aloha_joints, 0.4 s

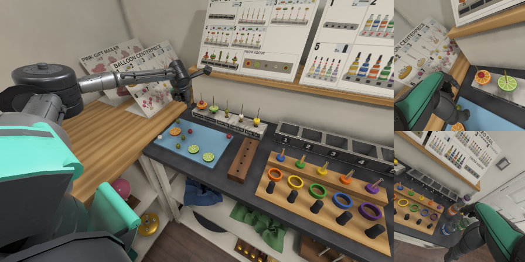R joints 71 56 -41 132 61 -103 58, 441 -176 282, 0 0 -100, 100 0 0, 96, tips 15 -12 123, 21 106 124, 4 106 125, -13 107 122, -28 104 102. L joints 102 73 -108 84 55 -63 83, 565 537 107, 7 -3 -100, -53 -85 -1, 36, tips 15 -12 124, 15 -82 125, 7 -43 74, -10 -41 66, -21 -39 60. Torso joints 236. Base. Head 41 35. Camera 125 58 515, 53 53 -66, 65 -76 -9
[1.787, 1.267, -1.885, 1.458, 0.967, -1.095, 1.452, 0.37, 0.015, -0.012, 0.124, 0.015, -0.082, 0.125, 0.007, -0.043, 0.074, -0.010, -0.041, 0.066, -0.021, -0.039, 0.060, 1.247, 0.978, -0.720, 2.304, 1.068, -1.796, 1.018, 1.00, 0.015, -0.012, 0.123, 0.021, 0.106, 0.124, 0.004, 0.106, 0.125, -0.013, 0.107, 0.122, -0.028, 0.104, 0.102, 0.236, 0.000, 0.000, 0.000, 0.713, 0.617]

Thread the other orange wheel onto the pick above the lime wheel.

[1.728, 1.539, -1.888, 1.777, 0.835, -1.093, 1.542, 0.38, 0.015, -0.012, 0.125, 0.015, -0.082, 0.125, 0.007, -0.043, 0.073, -0.010, -0.041, 0.065, -0.022, -0.039, 0.059, 1.247, 0.978, -0.720, 2.304, 1.067, -1.796, 1.017, 1.00, 0.015, -0.012, 0.123, 0.021, 0.106, 0.124, 0.004, 0.106, 0.125, -0.013, 0.107, 0.122, -0.028, 0.104, 0.102, 0.236, 0.000, 0.000, 0.000, 0.712, 0.617]
